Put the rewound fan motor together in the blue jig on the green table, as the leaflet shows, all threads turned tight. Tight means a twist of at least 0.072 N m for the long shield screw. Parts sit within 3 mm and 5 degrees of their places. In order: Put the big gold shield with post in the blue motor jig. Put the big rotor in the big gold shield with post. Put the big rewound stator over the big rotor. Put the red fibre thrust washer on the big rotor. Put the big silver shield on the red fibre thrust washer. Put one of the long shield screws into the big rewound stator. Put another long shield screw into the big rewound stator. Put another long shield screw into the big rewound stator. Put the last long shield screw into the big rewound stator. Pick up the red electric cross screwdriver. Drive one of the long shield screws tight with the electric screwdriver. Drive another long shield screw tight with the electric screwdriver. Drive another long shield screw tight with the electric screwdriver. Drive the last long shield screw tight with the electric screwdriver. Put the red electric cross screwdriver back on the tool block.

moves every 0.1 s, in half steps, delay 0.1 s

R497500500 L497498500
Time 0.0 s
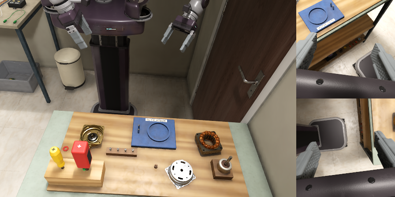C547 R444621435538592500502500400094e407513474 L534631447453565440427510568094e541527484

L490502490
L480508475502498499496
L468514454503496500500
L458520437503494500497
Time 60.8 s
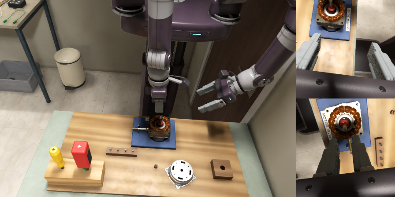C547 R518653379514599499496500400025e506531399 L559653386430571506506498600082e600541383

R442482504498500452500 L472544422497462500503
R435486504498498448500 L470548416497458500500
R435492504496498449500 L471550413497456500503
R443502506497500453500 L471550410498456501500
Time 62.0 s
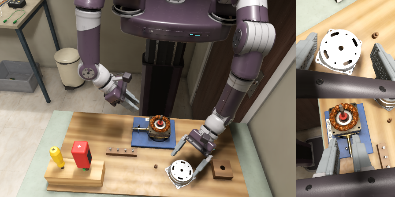C547 R498655380567574497495500400025e468547404 L544684335449571451430499571093e575574377

hold
hold
hold
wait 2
R502498503 L504498502
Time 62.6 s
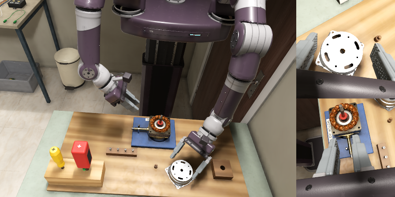C547 R498655380567574497495500400025e468547404 L544684334450571450429499570093e574575377

R504498502
hold
R501498502
hold
L498500501
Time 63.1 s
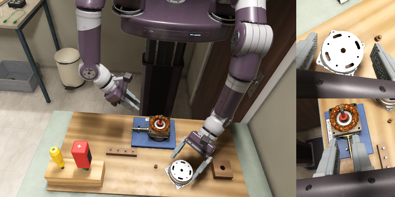C547 R498655380567574497495500400025e468547404 L544684334450571450428499570093e574575377

L497514500
L495526496
L495530496
L498528497
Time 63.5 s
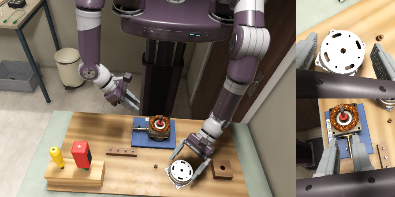C547 R498655380567574497495500400025e468547404 L543688333450571450429499570093e574578377

L500518500499498498500
hold
hold
hold
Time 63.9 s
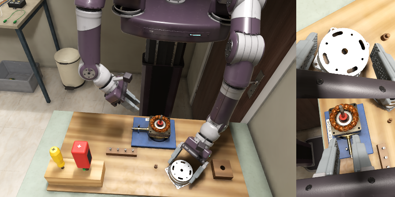C547 R498655380567574497495500400025e468547404 L543692333451571449428500570093e573583378

hold
L501498502500500500460
L501498502500500500460
L500498503500500500460
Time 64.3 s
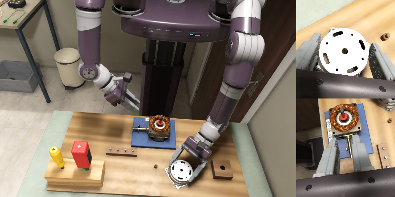C547 R498655380567574497495500400025e468547404 L543692333451571449428500569082e573583378

L500498503500500500490
L501498502500500500490
L501498502500500500490
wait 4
L499476506500502500500
L496454515500506500500
L484436536500512500500
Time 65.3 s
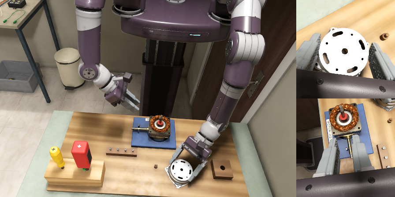C547 R498655380567574497495500400025e468547404 L543690333451571450428500570082e573581377

L474428557500520500500
L469424568501524502500
Re501500502 L468424569500524503500e490426502
L468424569500526503500
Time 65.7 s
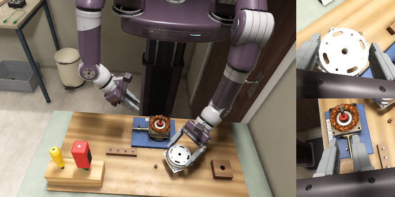C547 R498655380567574497495500400025e468547404 L538675343445571456437500578082e571565378

L469424571501526502500
L468424573500526500500
L468422573500526500500
L467424572501526502500
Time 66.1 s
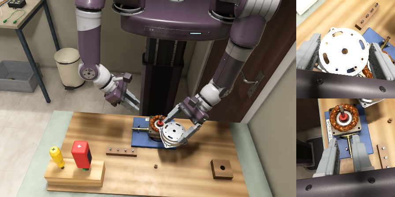C547 R498655380567574497495501400025e468547404 L532661356439571465450500587082e568548381

L468430573501526502500
L469462571500524503500
L473502563500522503500
L484540540501514502500
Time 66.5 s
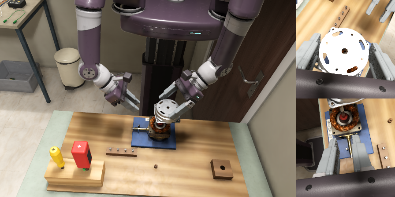C547 R498655380567574497495500400025e468547404 L524646373433571478469500595082e563535387

L494564516500506500500
L501562504500502500500
L503546505
L505522504
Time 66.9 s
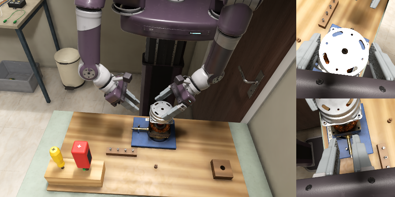C547 R498655379567574497495500400025e468547404 L521658378431571483476499597082e561547385

L502504503
hold
hold
hold
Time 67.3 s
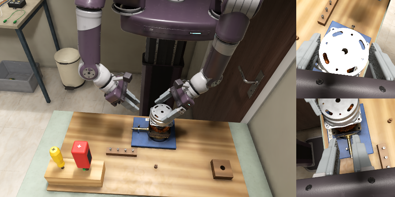C547 R498655380567574497495500400025e468547404 L522661379432571483476500597082e560550384

hold
L503502500
L502504499
L503504500
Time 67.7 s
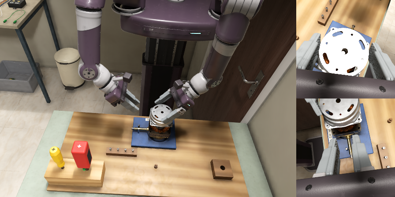C547 R498655380567574497495500400025e468547404 L522661378432571483476500597082e561550384

L503502500
L501500502
L501500502
L501500502
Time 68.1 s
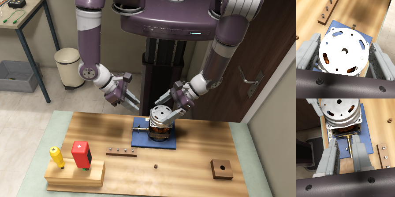C547 R498655380567574497495500400025e468547404 L522662378432571483476500597082e561552384

hold
hold
L502500503
L502504503
L501508502
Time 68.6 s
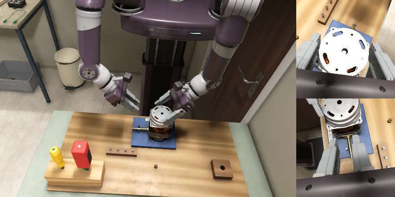C547 R498655380567574497495500400025e468547404 L522663378432571483476500597082e561552384

L501510502
L501508502
L501508502
L502508503
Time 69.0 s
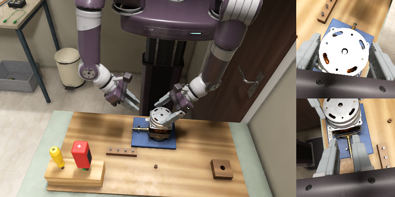C547 R498655380567574497495500400025e468547404 L522665378432571483476500597082e561554383

L502508503
L501508502
L501508502
L502508503
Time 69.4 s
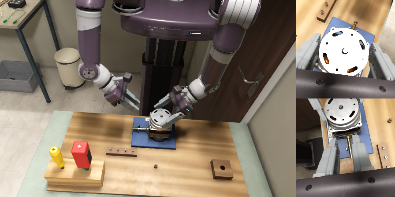C547 R498655380567574497495500400025e468547404 L522668378432571483476500597082e560557383

L502508503
L501508502
L501508502
L501508502
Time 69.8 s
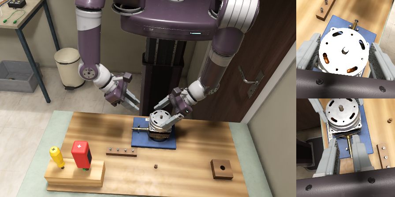C547 R498655380567574497495500400025e468547404 L522670378432571483476500597082e560559383

L501508502
L502508503
L502508503
L501508502
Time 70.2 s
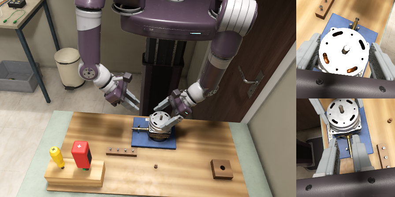C547 R498655380567574497495500400025e468547404 L522672378432571483476500597082e560562383

L501508502
L502506503
hold
hold
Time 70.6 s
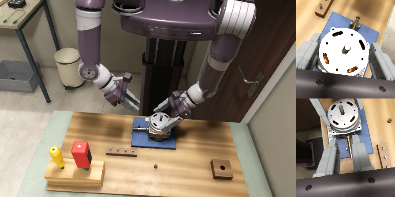C547 R498655380567574497495500400025e468547404 L522674378431571483476500597082e560564382

L501498502
R501498502
hold
hold
L501498502500500500512
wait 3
